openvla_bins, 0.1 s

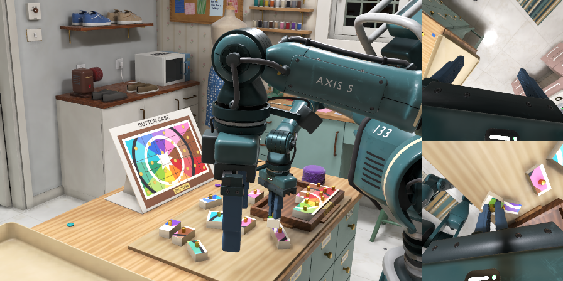R 178 203 1353, -2 96 29, -52 -26 81, 11. L 32 100 622, -2 95 30, -14 29 -95, 110. Base. Camera 1569, 2 -95 -30

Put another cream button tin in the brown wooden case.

140 124 144 128 140 132 1 128 128 128 128 128 128 255 128 128 128
